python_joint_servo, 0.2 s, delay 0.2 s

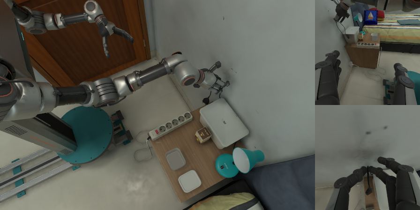R joints 35 -12 12 67 -18 -49 85, 805 -311 779, 77 -11 -63, -6 -99 10, 1, tips 0 -9 144, 23 33 146, 0 9 147, -23 33 146. L joints 2 27 -16 98 -92 65 -172, 461 98 790, 18 -89 -42, -98 -14 -12, 126, tips 0 76 145, 23 -74 147, 0 -74 147, -23 -74 147. Torso joints 666. Base. Camera 365 -644 1590, 14 40 -91, 90 -44 -5
right.servo_j([0.607, -0.201, 0.214, 1.166, -0.314, -0.848, 1.477])
right.gripper.move(0.001)
right.move_thumb(0.000, -0.009, 0.144)
right.move_index(0.023, 0.033, 0.146)
right.move_middle(0.000, 0.009, 0.147)
right.move_ring(-0.023, 0.033, 0.146)
left.servo_j([0.036, 0.474, -0.283, 1.712, -1.612, 1.129, -3.007])
left.gripper.move(0.126)
left.move_thumb(0.000, 0.076, 0.145)
left.move_index(0.023, -0.074, 0.147)
left.move_middle(0.000, -0.074, 0.147)
left.move_ring(-0.023, -0.074, 0.147)
torso.move(0.666)
base.move(0.000, 0.000, 0.000)

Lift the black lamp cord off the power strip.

right.servo_j([0.664, -0.193, 0.253, 1.264, -0.307, -0.980, 1.476])
right.gripper.move(0.000)
right.move_thumb(0.000, -0.008, 0.144)
right.move_middle(0.000, 0.006, 0.145)
